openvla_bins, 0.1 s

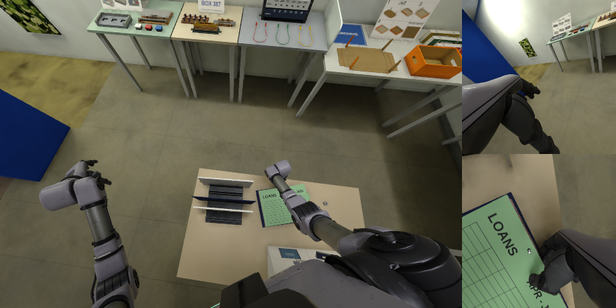R 322 222 992, 47 82 32, -31 -18 93, 22, tips 15 28 124, 22 65 124, 5 64 124, -12 41 59, -27 39 54. L -556 80 670, 0 22 98, 70 70 -16, 96, tips 15 12 123, 26 -105 124, 5 -106 125, -16 -106 122, -40 -102 103. Base. Camera 1820, 0 -36 -93

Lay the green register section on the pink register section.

128 128 128 128 128 128 120 128 127 128 128 129 128 128 131 127 128 127 129 128 128 129 128 128 128 128 128 128 255 128 128 128 128 128 128 128 128 128 128 128 128 128 128 128 128 128 128
